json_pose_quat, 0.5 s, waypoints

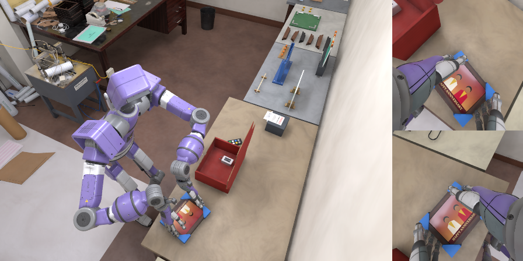R 471 -219 72, 33 64 -69, 16 -76 -63, 42, tips 68 88 86, 34 141 100, 6 149 107, -22 140 103. L 479 -183 72, 3 -72 -69, -47 -62 63, 42, tips 68 -88 87, 34 -140 100, 6 -149 107, -22 -140 102. Base. Camera 738 -617 1269, -28 57 -77, 90 44 1
{"right": {"position": [0.471, -0.219, 0.072], "rotation": [0.347, -0.919, -0.016, -0.186], "gripper": 0.042, "thumb": [0.068, 0.088, 0.086], "index": [0.034, 0.141, 0.100], "middle": [0.006, 0.149, 0.107], "ring": [-0.022, 0.140, 0.103]}, "left": {"position": [0.479, -0.183, 0.072], "rotation": [0.378, 0.894, -0.216, 0.107], "gripper": 0.042, "thumb": [0.068, -0.088, 0.087], "index": [0.034, -0.140, 0.100], "middle": [0.006, -0.149, 0.107], "ring": [-0.022, -0.140, 0.102]}, "base": [0.000, 0.000, 0.000]}

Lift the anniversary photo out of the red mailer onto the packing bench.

{"right": {"position": [0.469, -0.227, 0.072], "rotation": [0.365, -0.911, -0.018, -0.189], "gripper": 0.036, "index": [0.034, 0.140, 0.100], "middle": [0.007, 0.137, 0.117], "ring": [-0.022, 0.136, 0.106]}, "left": {"position": [0.480, -0.176, 0.072], "rotation": [0.396, 0.886, -0.218, 0.106], "gripper": 0.037, "index": [0.033, -0.140, 0.100], "middle": [0.007, -0.139, 0.116], "ring": [-0.021, -0.134, 0.108]}}
